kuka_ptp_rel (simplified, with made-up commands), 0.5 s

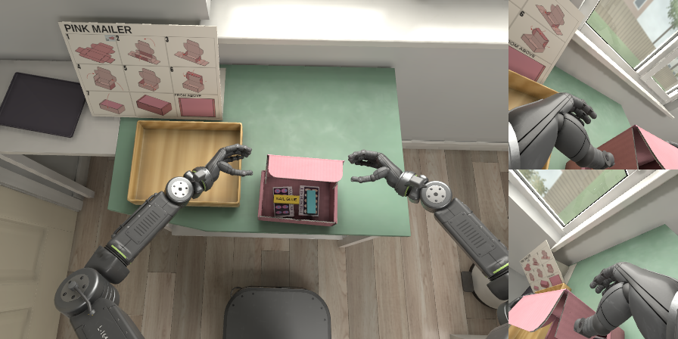R joints 39 55 -60 90 131 -24 15, 549 -154 947, -6 96 -28, 97 0 -23, 50, tips 13 8 105, 17 71 105, 3 71 105, -10 71 102, -23 73 91. L joints 39 50 -64 89 137 -14 12, 564 123 935, 4 -98 -21, -97 -9 24, 55, tips 13 -4 105, 18 -71 105, 3 -71 105, -11 -72 102, -23 -73 92. Torso joints 777. Base. Camera 277 93 1829, 28 1 -96, 3 -100 0

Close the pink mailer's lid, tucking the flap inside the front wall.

R: PTP_REL {A1 25.16, A2 -2.49, A3 -15.72, A4 10.35, A5 -38.32, A6 -13.24, A7 37.12}
R: GRIP(50.2)
L: PTP_REL {A1 -4.01, A2 16.39, A3 -8.37, A4 21.06, A5 -1.56, A6 30.71, A7 -7.51}
L: GRIP(50.2)
L: SET_thumb({thumb_x 0.0, thumb_y -2.9, thumb_z 0.0})
